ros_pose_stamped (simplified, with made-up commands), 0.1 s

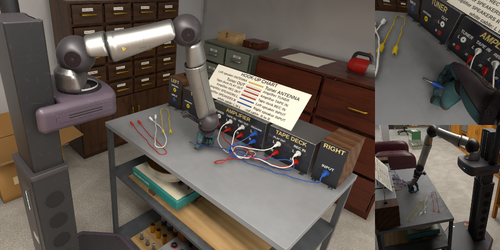R 519 -136 -5, -10 24 -97, 92 39 0, 10, tips 18 29 106, 18 64 108, 7 43 74, -10 40 66, -22 39 59. Base. Camera -348 -902 697, 64 62 -46, 72 -69 6
pose: {position: {x: 0.5189, y: -0.1358, z: -0.0046}, orientation: {x: -0.549, y: -0.826, z: -0.072, w: 0.108}}
gripper: {position: 0.0099}
thumb: {thumb_x: 0.0178, thumb_y: 0.0287, thumb_z: 0.1059}
index: {index_x: 0.0178, index_y: 0.0640, index_z: 0.1077}
middle: {middle_x: 0.0066, middle_y: 0.0433, middle_z: 0.0740}
ring: {ring_x: -0.0097, ring_y: 0.0403, ring_z: 0.0659}
little: {little_x: -0.0215, little_y: 0.0389, little_z: 0.0594}
base: {forward: 0.0000, left: 0.0000, turn_left: 0.000}

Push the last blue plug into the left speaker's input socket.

pose: {position: {x: 0.5180, y: -0.1358, z: -0.0094}, orientation: {x: -0.549, y: -0.826, z: -0.071, w: 0.109}}
gripper: {position: 0.0050}
thumb: {thumb_x: 0.0175, thumb_y: 0.0314, thumb_z: 0.1067}
index: {index_x: 0.0178, index_y: 0.0593, index_z: 0.1076}
middle: {middle_x: 0.0066, middle_y: 0.0433, middle_z: 0.0741}
ring: {ring_x: -0.0098, ring_y: 0.0404, ring_z: 0.0660}
little: {little_x: -0.0214, little_y: 0.0388, little_z: 0.0593}
